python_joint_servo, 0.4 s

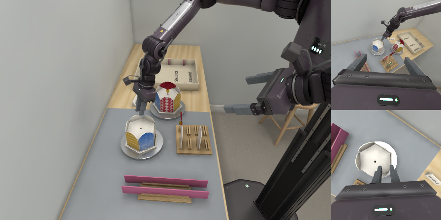R joints 88 58 -123 81 -39 1 -79, 556 -380 163, 29 8 -95, 25 -97 0, 22. L joints 38 45 -35 144 -66 -22 -75, 363 -26 452, 35 -77 -54, -84 -51 19, 110. Torso joints 892. Base. Camera 686 308 757, -26 -72 -65, -94 33 1
right.servo_j([1.535, 1.010, -2.142, 1.417, -0.672, 0.012, -1.380])
right.gripper.move(0.022)
left.servo_j([0.667, 0.786, -0.618, 2.515, -1.146, -0.383, -1.314])
left.gripper.move(0.110)
torso.move(0.892)
base.move(0.000, 0.000, 0.000)

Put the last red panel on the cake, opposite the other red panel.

right.servo_j([1.589, 1.097, -2.183, 1.603, -0.671, -0.003, -1.618])
left.servo_j([0.668, 0.786, -0.618, 2.513, -1.147, -0.382, -1.314])
